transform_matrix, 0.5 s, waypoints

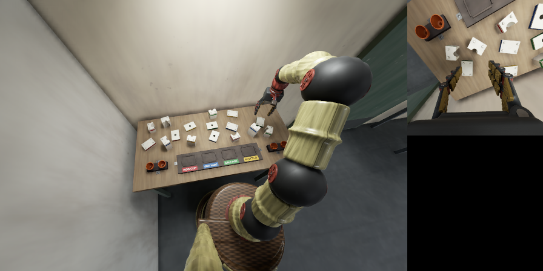R 632 -167 1020, -1 1 -100, 20 98 0, 72. Camera 45 193 1721, 49 2 -87, 5 -100 0
matrix: -0.979 0.202 -0.013 0.632 0.202 0.979 0.006 -0.167 0.014 0.003 -1.000 1.020; gripper: 0.072

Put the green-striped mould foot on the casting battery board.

matrix: -0.959 0.285 0.004 0.685 0.285 0.959 0.001 -0.225 -0.004 0.002 -1.000 0.886
